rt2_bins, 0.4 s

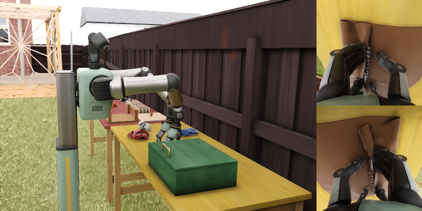R 503 -70 23, -22 0 -98, -98 1 22, 21, tips 0 -20 145, 23 19 146, 0 19 146, -23 19 146. L 505 71 27, -26 1 -97, 97 1 -26, 25, tips 0 24 145, 23 -21 146, 0 -19 146, -23 -20 146. Base. Camera -126 -1734 634, 31 94 -18, 95 -31 1

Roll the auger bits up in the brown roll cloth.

0 132 128 126 130 114 128 212 128 128 128 128 128 128 128 128 128 128 129 128 132 129 126 128 115 128 198 128 128 128 128 128 128 128 126 129 128 127 128 128 128 128
